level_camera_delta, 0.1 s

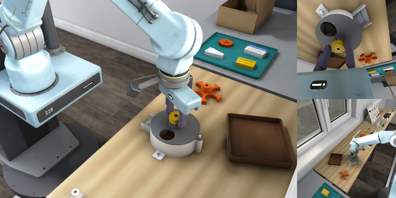R 53 441 489, 0 100 0, -50 0 87, 40. Camera 518, 0 64 77, 100 0 0

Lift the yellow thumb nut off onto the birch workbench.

R509499503500554500500
